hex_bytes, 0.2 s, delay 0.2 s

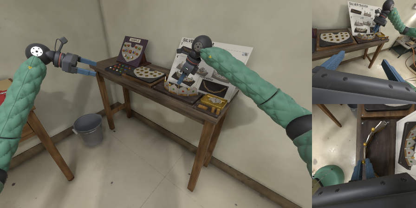R 131 347 707, -35 92 17, 44 0 90, 11. L -299 256 659, 87 39 29, 29 4 -95, 110. Camera 449, 0 58 82, 100 0 0

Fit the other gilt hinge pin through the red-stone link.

7E1801844800800800ED9800800800800800800000
